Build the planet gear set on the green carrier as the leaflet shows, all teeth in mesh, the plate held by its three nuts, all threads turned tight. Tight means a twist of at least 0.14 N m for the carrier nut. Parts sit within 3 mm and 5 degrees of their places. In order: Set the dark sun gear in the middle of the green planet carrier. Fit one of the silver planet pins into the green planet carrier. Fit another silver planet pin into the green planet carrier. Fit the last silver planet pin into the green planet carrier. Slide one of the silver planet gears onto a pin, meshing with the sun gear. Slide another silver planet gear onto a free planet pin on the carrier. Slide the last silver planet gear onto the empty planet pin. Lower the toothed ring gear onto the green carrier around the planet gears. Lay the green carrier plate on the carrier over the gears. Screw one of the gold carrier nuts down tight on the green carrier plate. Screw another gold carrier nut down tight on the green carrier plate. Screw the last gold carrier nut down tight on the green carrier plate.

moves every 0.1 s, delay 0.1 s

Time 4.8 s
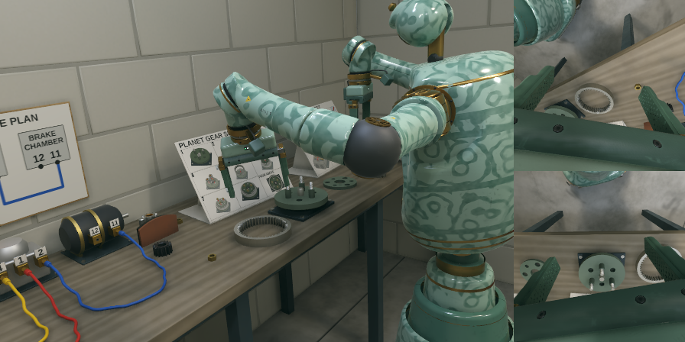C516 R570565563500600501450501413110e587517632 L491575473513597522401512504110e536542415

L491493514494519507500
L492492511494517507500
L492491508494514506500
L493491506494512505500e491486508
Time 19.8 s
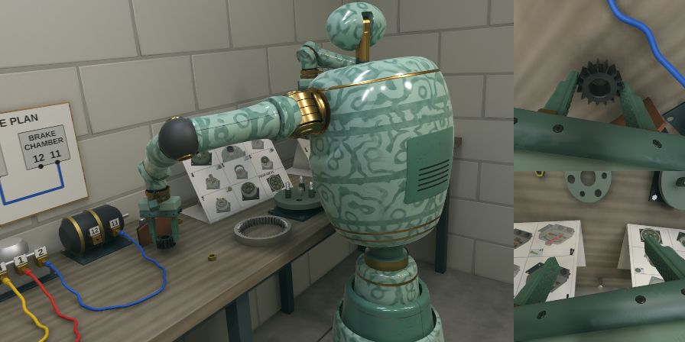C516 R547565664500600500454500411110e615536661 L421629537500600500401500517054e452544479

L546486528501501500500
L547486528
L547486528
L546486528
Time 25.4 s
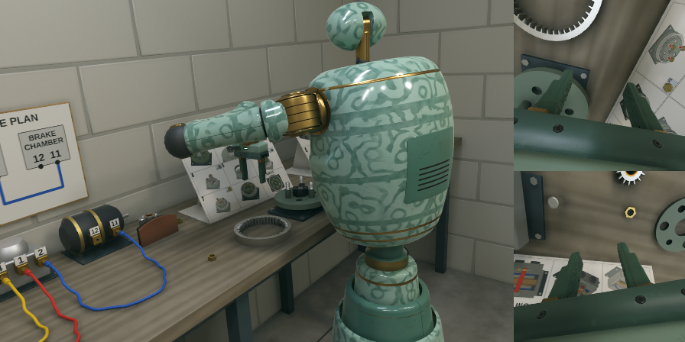C516 R601598698499600500468499405046e657550653 L483607588501600500426500567066e442555528

R535527522500497500500 L450497484500519501500
R531530519501497500500 L450497484500519501500
R521528513501497500500 L450498484500519501500
R510522506 L450498484500518501500
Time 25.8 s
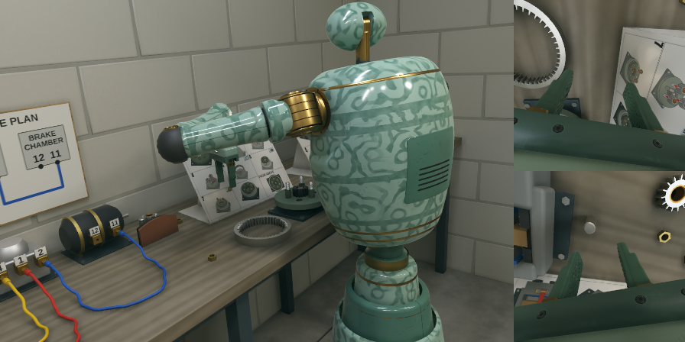C516 R616610707500600499472499404046e661553650 L461605581501600500448500585066e442554511

R503513502 L449497483500519501500
L450497483500519501500
L451496484500519501500
L453497485500518501500
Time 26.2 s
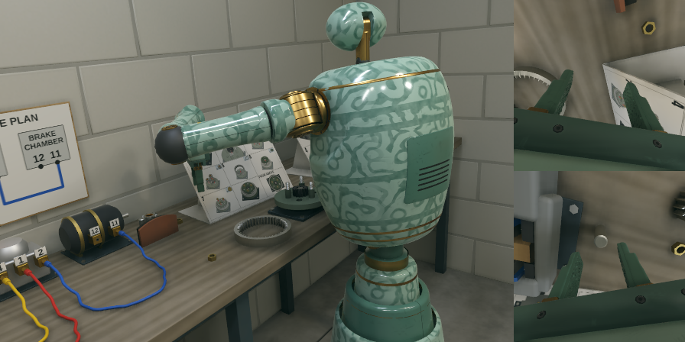C516 R619617709500600500474500404046e660555650 L439604574501600500473500596066e443552502

L461498487500515502500
L473498491500511502500
L486499496
hold
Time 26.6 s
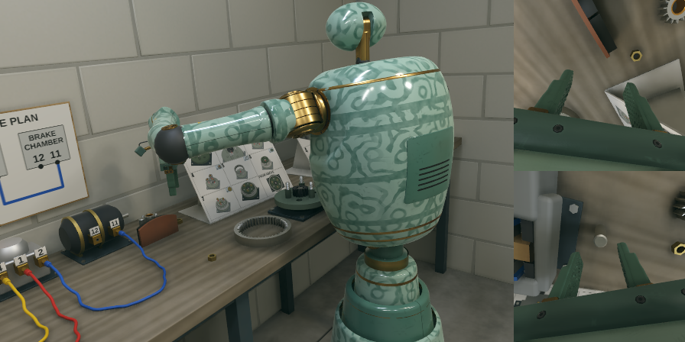C516 R619617709500600500474500404046e660555650 L423603569501600500495500600066e444551500

hold
hold
R503509498
R504518497500499499500
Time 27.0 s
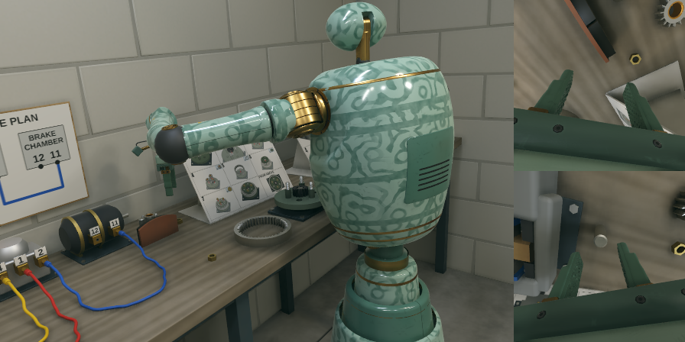C516 R619617709500600500474500404046e660555650 L422603569500600500496500600066e444551500

R504521497
R502519498500500500500
R501515499
R501512499
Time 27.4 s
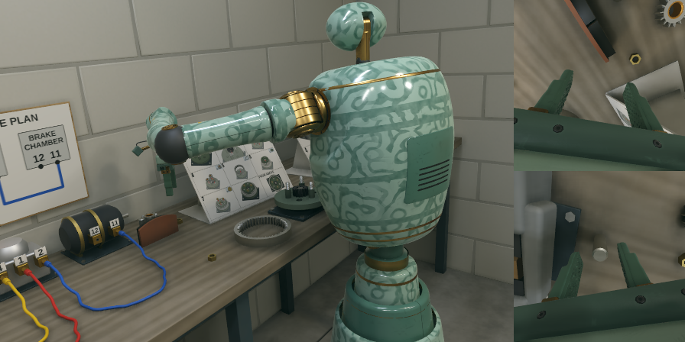C516 R620625708500600500474500403046e660558650 L422603569500600500496500600066e444551500

R501507499
hold
R500499500
hold
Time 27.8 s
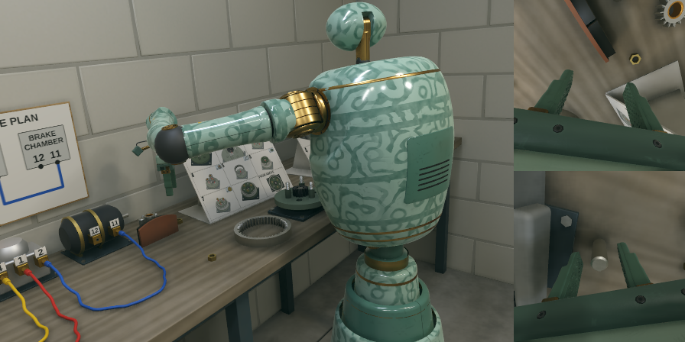C516 R620628708500600500474500403046e660559649 L422603569500600500496500600066e444551500

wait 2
R500499500500500500460
R500499500500500500460
R500500500500500500460
R500500500500500500481
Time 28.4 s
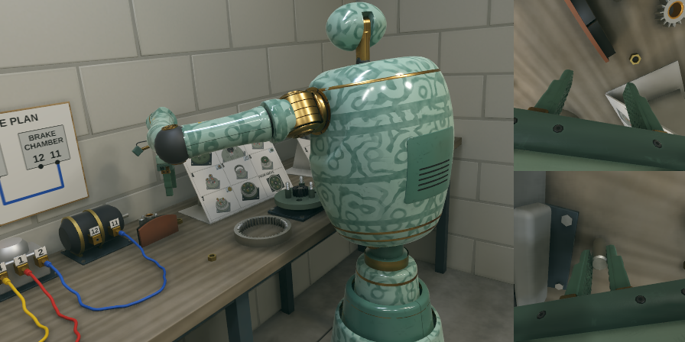C516 R620628708500600500474500403019e660559649 L422603569500600500496500600066e444551500

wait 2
R500495500
R500487500
R494482492500497500500
R484484478500492500500
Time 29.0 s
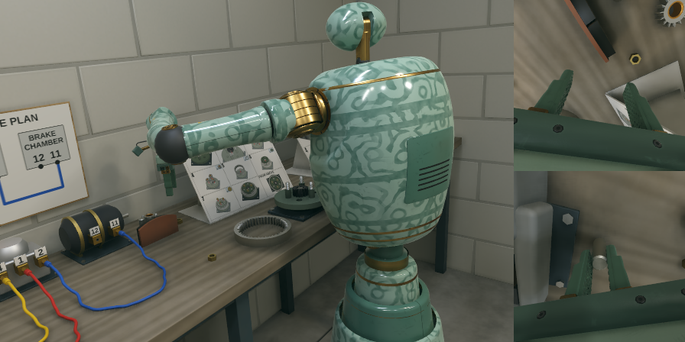C516 R620626708500600500474500403019e660559649 L422603569500600500496500600066e444551500

R474486466500488500500
R469487459499486500500
R467488457499484501500
R466489456499484501500
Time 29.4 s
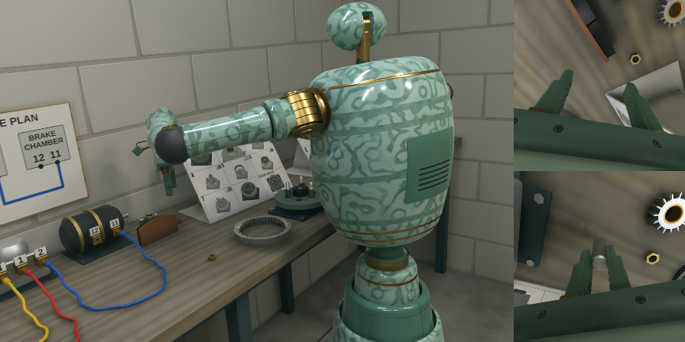C516 R610620695501600500490501400019e664556648 L422603569500600500496500600066e444551500

R466488456499484500500
R466488456499484500500
R466488456499484501500
R466488456499484501500
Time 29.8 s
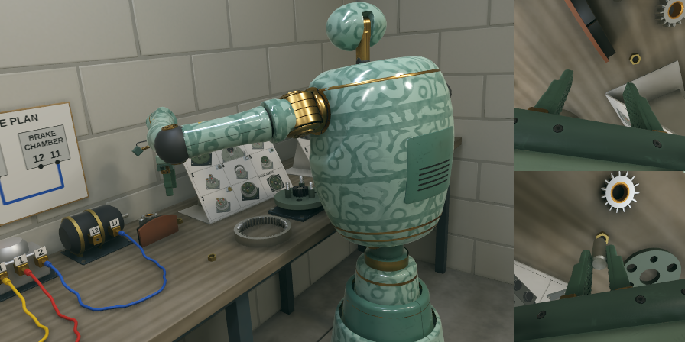C516 R595615677501600500514500401019e662556649 L422603569500600500496500600066e444551500

R466488455500484500500e476499512
R465488455500484500500
R465488456499484500500
R466488456499484500500
